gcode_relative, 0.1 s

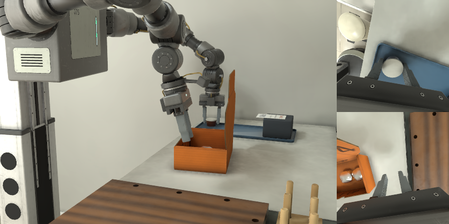R 502 -184 146, 26 0 -97, -1 -100 0, 30. L 483 522 27, -1 0 -100, 100 -1 -1, 50. Base. Camera 679 -1144 410, -23 95 -20, 97 23 0

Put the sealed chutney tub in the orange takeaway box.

T2 G91 G1 X0.0 Y0.2 Z16.7 A0.0 B0.0 C0.0 S48.5
